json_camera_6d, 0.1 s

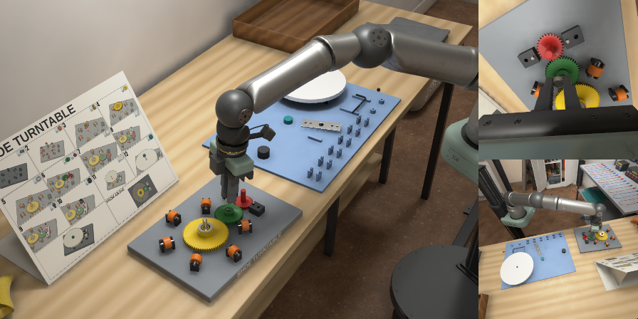R -23 79 1416, -6 82 57, 52 51 -68, 15. Base. Camera 1003, -1 -79 -61
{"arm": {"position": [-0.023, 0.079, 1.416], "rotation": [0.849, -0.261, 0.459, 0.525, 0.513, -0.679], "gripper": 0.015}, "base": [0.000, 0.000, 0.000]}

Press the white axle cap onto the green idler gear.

{"arm": {"position": [-0.024, 0.096, 1.416], "rotation": [0.849, -0.258, 0.462, 0.525, 0.512, -0.680], "gripper": 0.000}, "base": [0.000, 0.000, 0.000]}
